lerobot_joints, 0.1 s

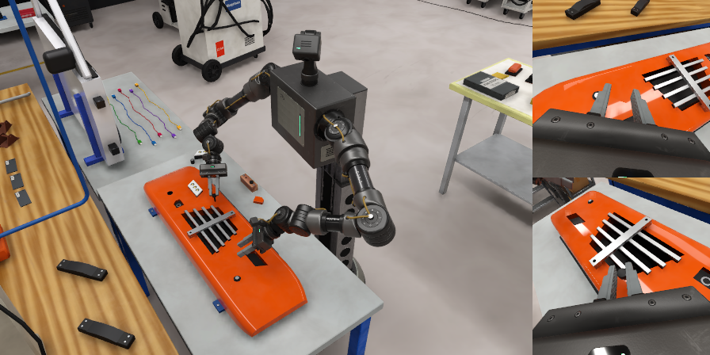R joints 39 37 -53 121 -50 -27 -111, 470 -49 138, 34 74 -58, 91 -42 0, 16. L joints 60 74 -86 130 -17 -37 -93, 504 310 165, 72 -32 -62, -42 -91 -2, 36. Torso joints 811. Base. Camera 851 1315 1344, -32 -71 -63, -89 45 -4
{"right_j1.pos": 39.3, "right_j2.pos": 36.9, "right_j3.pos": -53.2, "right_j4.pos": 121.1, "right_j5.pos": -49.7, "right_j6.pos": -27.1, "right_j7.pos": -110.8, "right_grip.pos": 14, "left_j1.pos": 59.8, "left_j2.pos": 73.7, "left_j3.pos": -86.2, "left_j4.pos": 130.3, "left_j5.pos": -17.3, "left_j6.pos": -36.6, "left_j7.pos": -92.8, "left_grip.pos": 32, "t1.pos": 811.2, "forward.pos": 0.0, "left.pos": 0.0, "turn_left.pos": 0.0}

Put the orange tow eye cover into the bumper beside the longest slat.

{"right_j1.pos": 42.8, "right_j2.pos": 30.0, "right_j3.pos": -54.1, "right_j4.pos": 113.8, "right_j5.pos": -49.8, "right_j6.pos": -30.8, "right_j7.pos": -109.8, "right_grip.pos": 0, "left_j1.pos": 58.7, "left_j2.pos": 72.7, "left_j3.pos": -89.6, "left_j4.pos": 130.9, "left_j5.pos": -12.8, "left_j6.pos": -30.7, "left_j7.pos": -101.5, "left_grip.pos": 32, "t1.pos": 811.9, "forward.pos": 0.0, "left.pos": 0.0, "turn_left.pos": 0.0}
